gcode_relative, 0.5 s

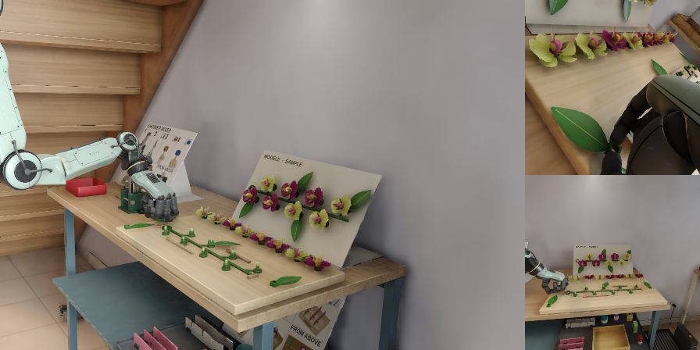R 523 195 27, 0 0 -100, 73 -68 0, 2, tips 22 40 128, 25 70 130, 8 52 78, -14 49 70. Camera 424 -1309 481, 26 95 -19, 96 -26 5

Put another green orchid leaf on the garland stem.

G91 G1 X0.8 Y-5.6 Z42.4 A0.0 B-0.1 C7.2 S0.0
M100 (thumb) 0.1 -3.2 1.7
M100 (index) -0.6 1.5 1.7
M100 (middle) 0.0 1.0 1.5
M100 (ring) 0.0 1.1 0.8
